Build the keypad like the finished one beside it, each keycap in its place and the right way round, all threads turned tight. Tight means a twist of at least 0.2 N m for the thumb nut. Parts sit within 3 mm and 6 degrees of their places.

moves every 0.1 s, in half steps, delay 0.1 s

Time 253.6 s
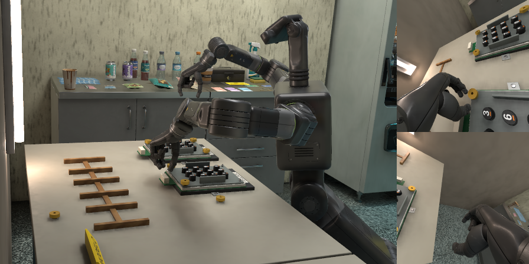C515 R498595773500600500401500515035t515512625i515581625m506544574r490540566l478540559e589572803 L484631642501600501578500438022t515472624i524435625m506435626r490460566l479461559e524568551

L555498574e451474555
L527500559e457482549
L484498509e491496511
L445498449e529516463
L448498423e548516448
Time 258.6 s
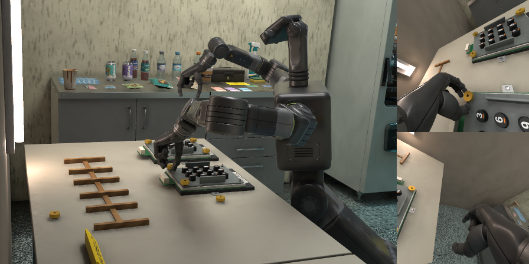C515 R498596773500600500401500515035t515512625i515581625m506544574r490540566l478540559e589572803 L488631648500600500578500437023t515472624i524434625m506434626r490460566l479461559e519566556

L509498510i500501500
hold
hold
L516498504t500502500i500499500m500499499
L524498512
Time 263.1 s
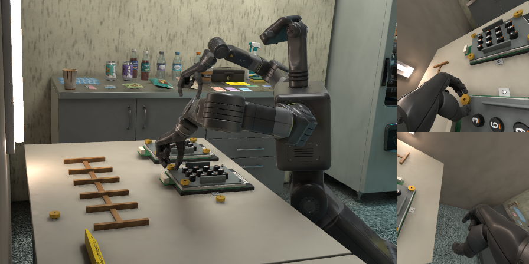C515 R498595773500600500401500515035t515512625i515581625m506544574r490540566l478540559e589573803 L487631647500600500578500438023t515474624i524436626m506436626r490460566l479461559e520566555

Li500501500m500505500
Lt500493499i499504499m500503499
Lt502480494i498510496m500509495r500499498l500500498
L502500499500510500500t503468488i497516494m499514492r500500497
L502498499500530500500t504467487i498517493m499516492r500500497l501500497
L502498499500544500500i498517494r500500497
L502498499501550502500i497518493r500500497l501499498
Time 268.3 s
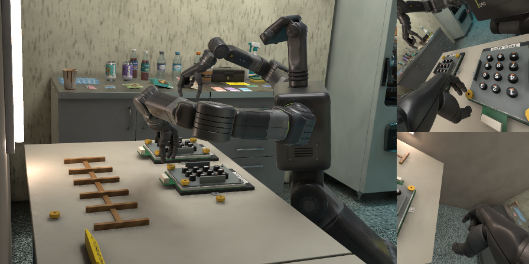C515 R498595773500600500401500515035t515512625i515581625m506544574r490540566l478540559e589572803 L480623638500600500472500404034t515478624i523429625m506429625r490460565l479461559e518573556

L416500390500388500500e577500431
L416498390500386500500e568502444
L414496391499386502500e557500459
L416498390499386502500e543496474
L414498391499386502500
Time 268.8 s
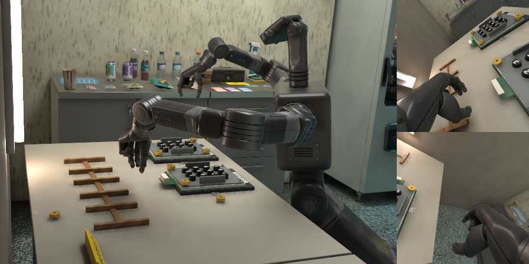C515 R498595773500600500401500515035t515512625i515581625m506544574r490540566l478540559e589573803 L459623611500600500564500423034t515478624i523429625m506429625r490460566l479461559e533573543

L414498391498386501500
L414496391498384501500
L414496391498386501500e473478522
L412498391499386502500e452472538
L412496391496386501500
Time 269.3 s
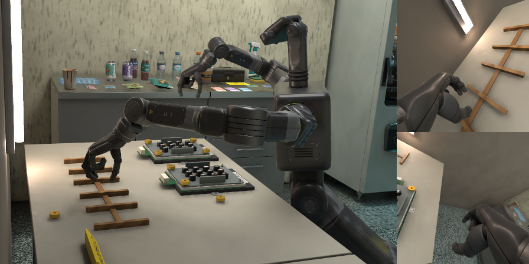C515 R498595773500600500401500515035t515512625i515581625m506544574r490540566l478540559e589572803 L438623584501600502599499510034t515478624i523429625m506429625r490460566l479461559e530569546

L415496393496386501500
L418500398496390501500
L431510413496402501500
L444522430498418499500e421520596
L466540458498450501500e444526569
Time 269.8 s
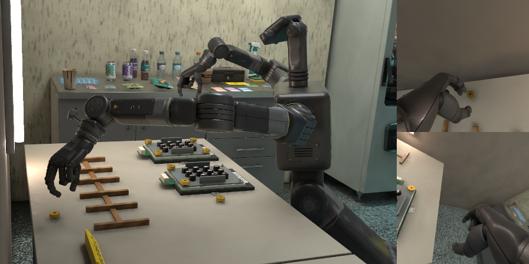C515 R498595773500600500401500515035t515512625i515581625m506544574r490540566l478540559e589572803 L419625560500600501555499583034t515478624i523429625m506429625r490460566l479461559e511569565

L485552481498480501500e469526538
L498542494e489520511
hold
hold
hold
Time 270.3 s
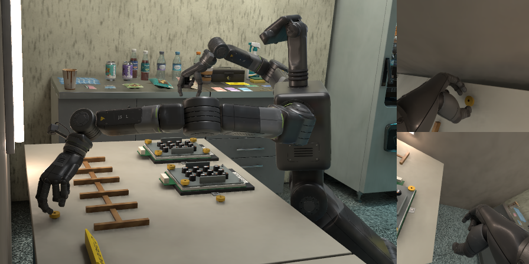C515 R498595773500600500401500515035t515512625i515581625m506544574r490540566l478540559e589572803 L417633557500600500548500588034t515478624i523429625m506429625r490460566l479461559e507572569

hold
hold
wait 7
L502498501
hold
hold
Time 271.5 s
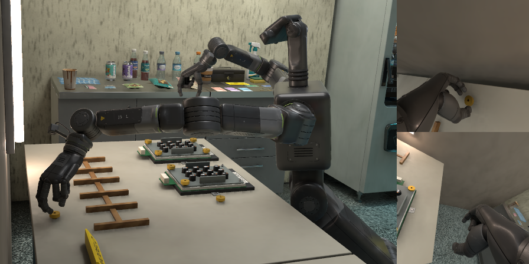C515 R498595773500600500401500515035t515512625i515581625m506544574r490540566l478540559e589572803 L417633558500600500548500588034t515478624i523429625m506429625r490460566l479461559e507573569

hold
L502516499
L502532499
L502530499500498500500
hold
hold
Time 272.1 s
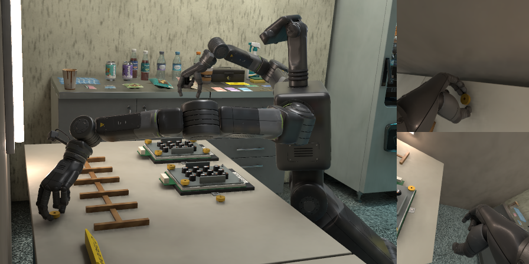C515 R498595773500600500401500515035t515512625i515581625m506544574r490540566l478540559e589572803 L417638558500600500547500588034t515478624i523429625m506429625r490460566l479461559e507575570

hold
L502498501t500495500i500504500m500506500
L502500501500502500500t500490500i500510500m500511500
Lt500490500i500511500m500507500
Lt500496500i500504500m500506500
Lt500498499m500502499
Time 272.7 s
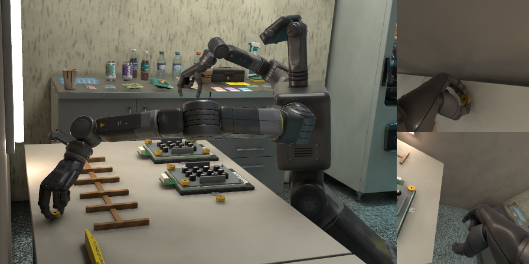C515 R498595773500600500401500515035t515512625i515581625m506544574r490540566l478540559e589572803 L417638558500600500548500588021t515472625i524437626m506436626r490460566l479461559e507575570

Lt501493498i500502499m500505498r500500499l500500499
Lt501487496i499505498m500507497r500500497l500500497
L501494498t501485496i499506498l501500497
L502474499t501485496m500508497r500500497
L502452499t501486496r500500497l501499498
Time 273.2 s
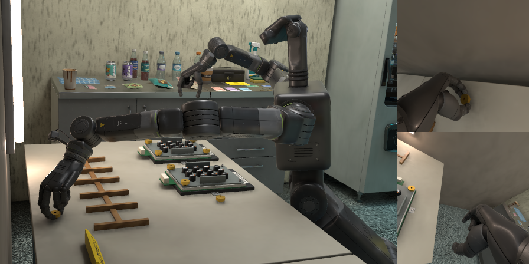C515 R498596773500600500401500515035t515512625i515581625m506544574r490540566l478540559e589572803 L417637558500600500548500588019t516471624i523437625m507437626r490460563l479461556e507574569

L502440499l500500498
L502446499r500500497l500500498
L502466499r500500497l500500498
hold
L502496499r500499498l500499498
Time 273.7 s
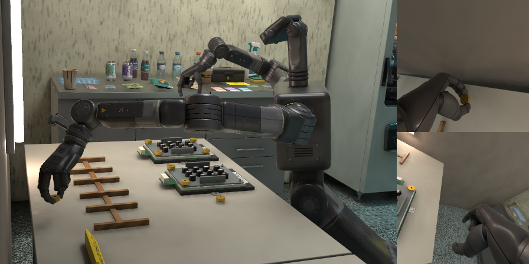C515 R498595773500600500401500515035t515512625i515581625m506544574r490540566l478540559e589572803 L417627558500600500548500588019t516471624i524437625m507437626r490460559l479460553e508571569

hold
hold
L502474499r499499499l500499499
L502450499
L502436499
L502444501r500499499l500499499e501474510
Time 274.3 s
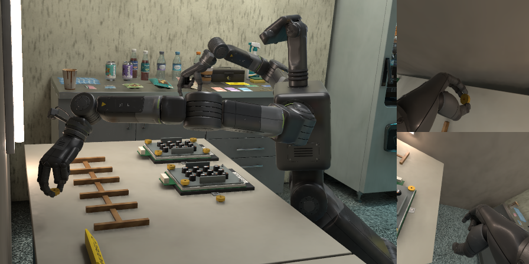C515 R498595773500600500401500515035t515512625i515581625m506544574r490540566l478540559e589572803 L417620558500600500548500588019t516471624i524437625m507437626r490458557l478459551e508568569

L502464499
hold
hold
hold
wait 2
B493500500
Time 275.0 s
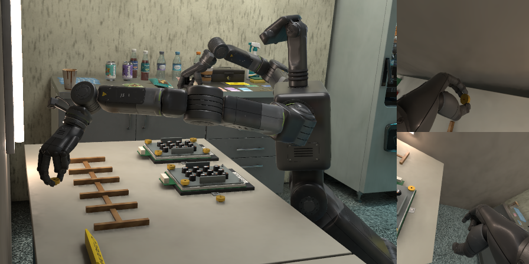C515 R498595773500600500401500515035t515512625i515581625m506544574r490540566l478540559e589572803 L417615558500600500548500588019t516471624i524437625m507437626r490458556l478458551e508565570

B481500500
B467500500
B456501500
B445501501
B438501501
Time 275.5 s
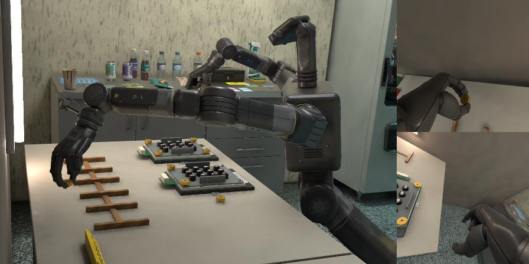C515 R512595771500600500401500515035t515512625i515581625m506544574r490540566l478540559e607573800 L431615555500600500548500588019t516471624i524437625m507437626r490458556l478458551e526565566

B435501501
B435501500
B437501500
B444500501
B452500501
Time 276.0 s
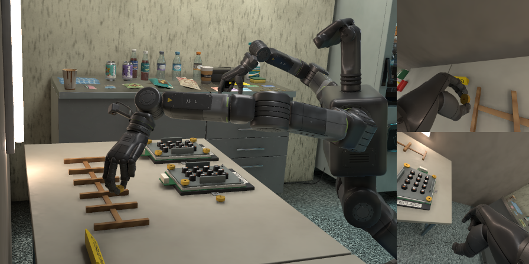C515 R545595765500600500401500515035t515512625i515581625m506544574r490540566l478540559e638572795 L464615549500600500548500588019t516471624i524437625m507437626r490458556l478458551e558566562

B462500501
B475501500
B489500500
hold
hold
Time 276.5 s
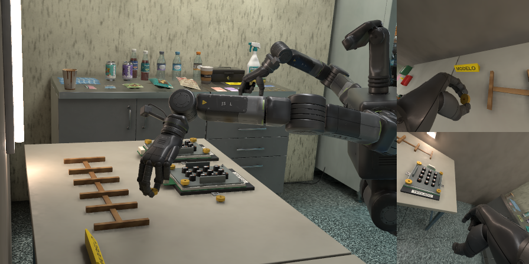C515 R559595762499600500401499515035t515512625i515581625m506544574r490540566l478540559e649572793 L479615547500600500548500588019t516471624i524437625m507437626r490458556l478458551e569566561

hold
hold
hold
hold
hold
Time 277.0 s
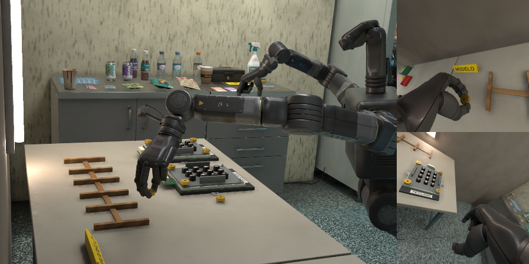C515 R558595763500600500401500515035t515512625i515581625m506544574r490540566l478540559e649572794 L478615547500600500548500588019t516471624i524437625m507437626r490458556l478458551e569565560

hold
hold
hold
L524498527500506500500
L549502557500514500500
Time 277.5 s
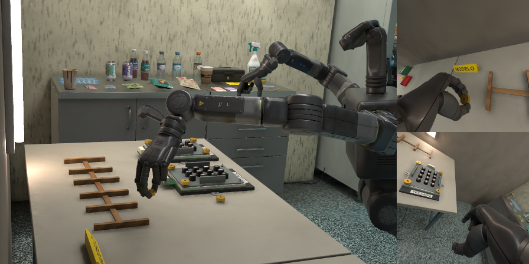C515 R558595763500600500401500515035t515512625i515581625m506544574r490540566l478540559e649572793 L478615547500600500548500588019t516471624i524437625m507437626r490458556l478458551e570565559

L572504588500522500500m499509496r500499500
L587506605500526500500e548480449
L594508617500530500500e541484460
L597508619502530499500e530486473
L595508619502530499500e522490482
